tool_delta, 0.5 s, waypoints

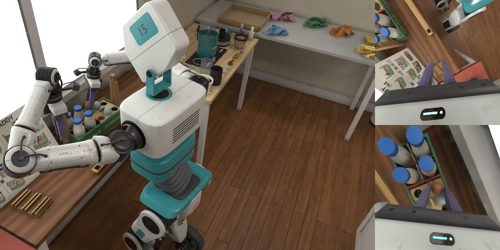R -448 1050 1390, -21 97 -9, -46 -1 89, 42. L -428 861 943, 0 100 0, 61 0 -79, 26. Base. Camera 1184, 4 64 77, 100 -6 0

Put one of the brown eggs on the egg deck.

R495501527501500500498 L500500500 B500500500
